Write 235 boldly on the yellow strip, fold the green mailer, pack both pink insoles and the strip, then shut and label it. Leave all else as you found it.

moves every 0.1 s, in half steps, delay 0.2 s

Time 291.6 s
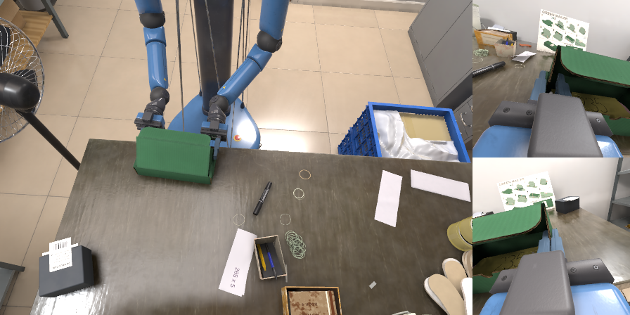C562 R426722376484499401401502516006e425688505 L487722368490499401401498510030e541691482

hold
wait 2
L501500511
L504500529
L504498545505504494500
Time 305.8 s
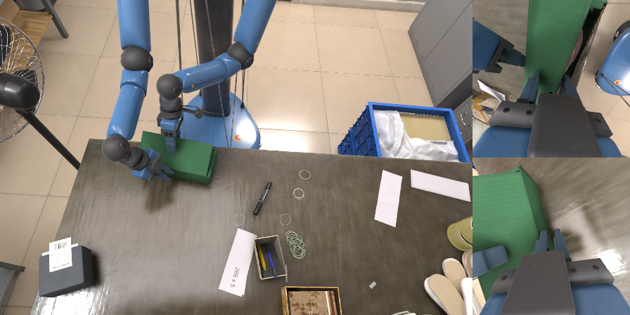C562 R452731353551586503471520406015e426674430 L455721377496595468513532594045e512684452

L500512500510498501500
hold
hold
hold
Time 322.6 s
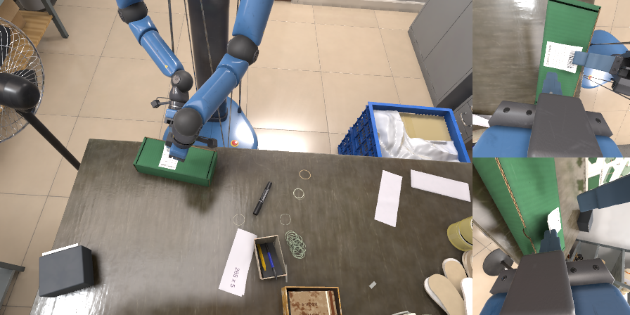C562 R452723376483558420488418444000e415668485 L459714362476597506521499598000e512658429

L472534505498500493500
L485532505498500496500
L493528502
L500522500
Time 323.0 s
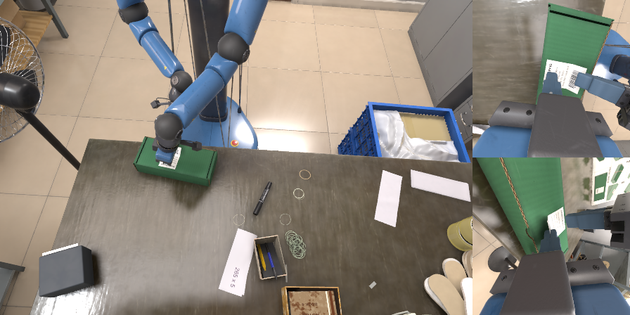C562 R452724377484561423487421440000e416668484 L451723363483598504520499598000e505655426

L502512501
hold
hold
R500500500500500500510
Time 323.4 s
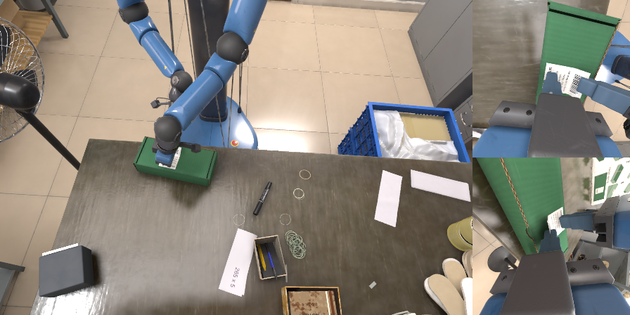C562 R452724377484561423487421440000e416668484 L450727363483598504520500598000e504654426

hold
hold
hold
hold
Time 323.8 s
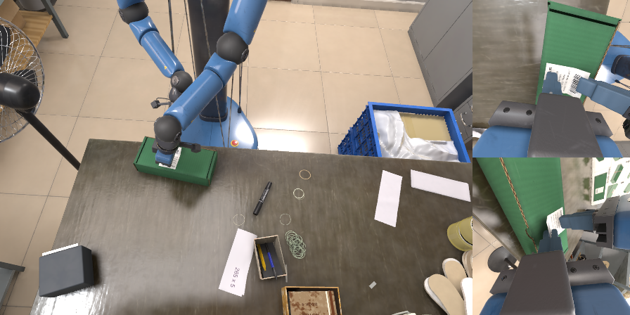C562 R452724377484561423487421440010e416668484 L450727363483598504520500598000e504654426

hold
hold
hold
R502494507
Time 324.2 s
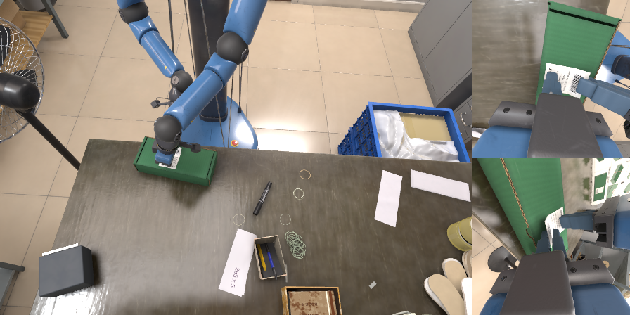C562 R452724377484561423487421440010e416668484 L450727363483598504520500598000e504654426

R505484522
R506484539
R510494550494500500500
R510510547493500496500
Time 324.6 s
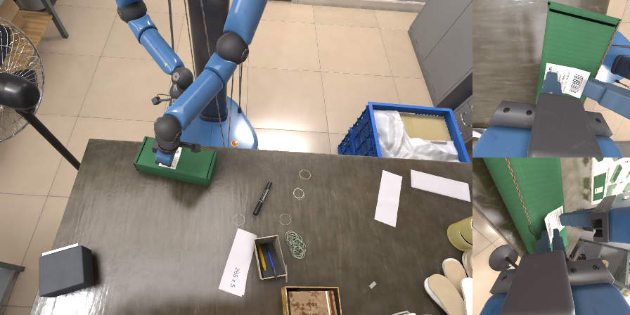C562 R453722380484561423487421440010e414668486 L450727363483598504520500598000e504654426

R507522532495500490500
R504528517499498483500
R500528506501498480500
R500526503501500480500
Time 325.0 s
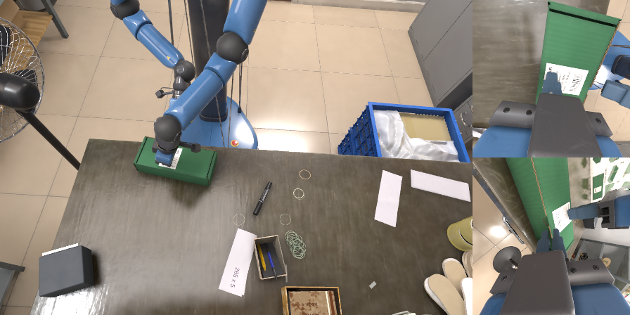C562 R455725389487559420484419443010e408666489 L450727363483598504520500598000e504654426

R500526503501500480500
R500528503501498480500
R500526503501498480500
R500520497501500483500 L504506508
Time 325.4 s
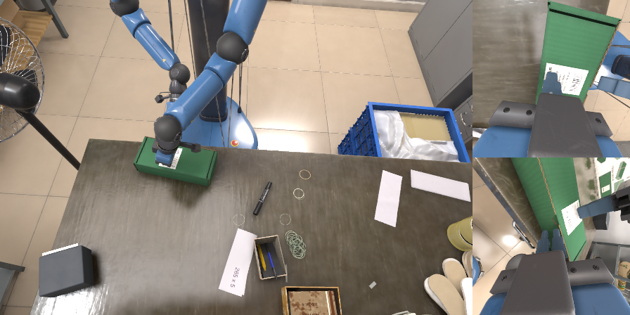C562 R455731390496561421472423443010e407666492 L450727363483598504520500598000e504654426

R499512483502500488500 L505506522
R496506480 L509506536
R498502490 L510506540
R500502497500500500500 L511506543
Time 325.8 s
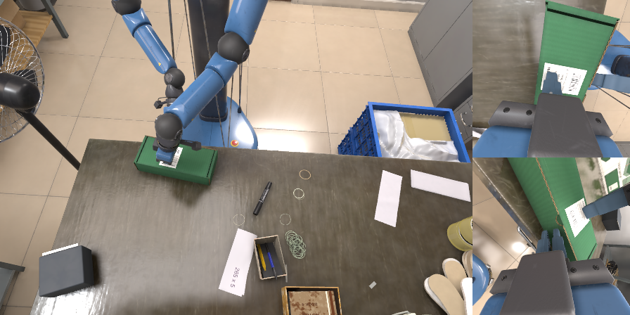C562 R454734388503561421464427442010e409666493 L451727366483598503520500598000e505656428

L508506543
L509506542
L509504539
L507502529
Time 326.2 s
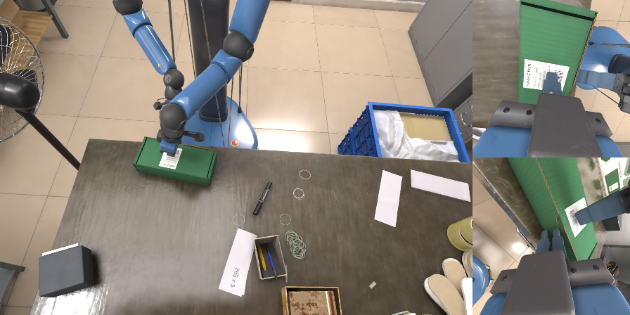C562 R454735388504561421464427442010e410666493 L452727374483598503520500598000e509660435

L503502515
hold
hold
R502498523500500500540 L502482501500500500540
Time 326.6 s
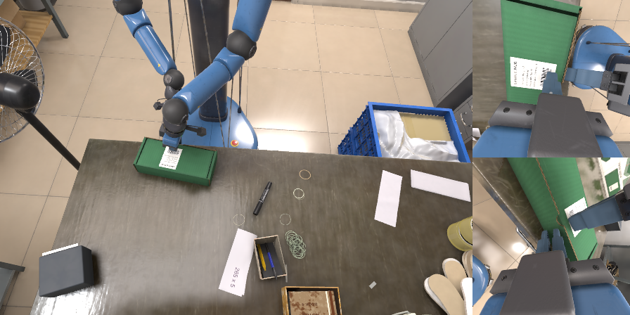C562 R454735388504561421464427442010e410666493 L453727379483598503520500598000e511663440

R499490544500500500540 L504460501500500500540
R473470548500500500540 L521442497502500504540
R445448540500500500540 L542436494502500510540
R429438531500500500540 L563440491504500514540
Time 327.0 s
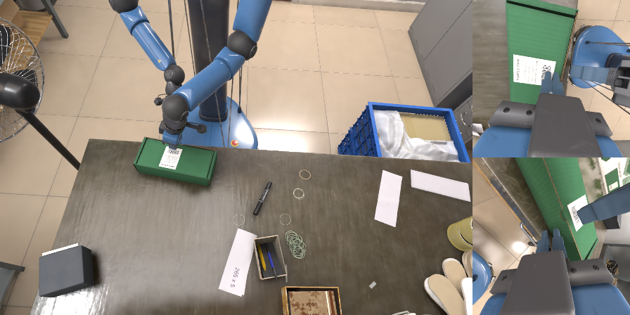C562 R454733394503561421464427442010e406665495 L454722379483598504520500598010e512663441

R427436524500500500533 L573446488504500517528
R439446516 L562456489502500513500
R456460512 L546468492502500510500
R461468509 L541474492504500508500
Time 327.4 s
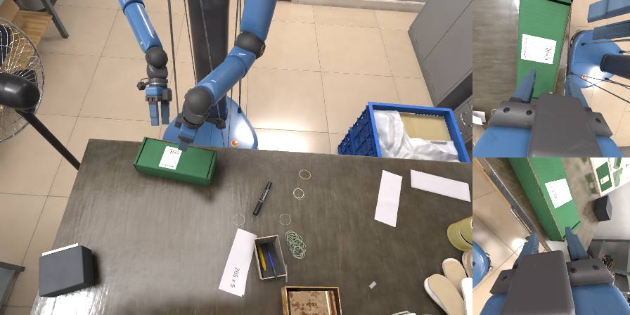C562 R439720400504562422464428441060e404658513 L468709377472596506520500598060e519665443

R462470507 L541474492504500508500
R464470509 L550466490502500510500
R468474510 L559458490502500513500
R482482506 L551464493501500511500
